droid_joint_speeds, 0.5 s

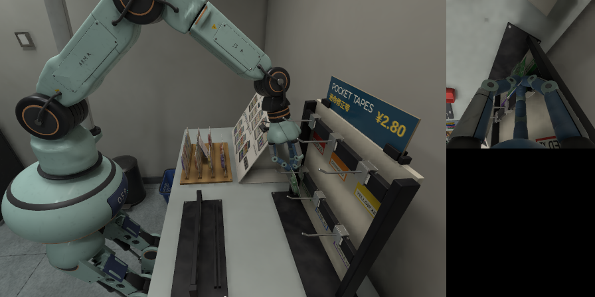R joints 0 36 86 -21 36 18, 622 -55 143, 27 -21 -94, 96 -2 28, 0, tips 0 -8 146, 5 4 146, -6 4 145. Torso joints 287. Base. Camera 400 -563 530, 3 85 -53, 100 -5 -2

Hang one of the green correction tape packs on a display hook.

[0.00, 0.00, 0.00, -0.01, -0.02, 0.00, 1.00, 0.000, -0.015, 0.006, 0.018, 0.010, 0.011, -0.019, 0.011, 0.013, 0.000, 0.000, 0.000, 0.000]
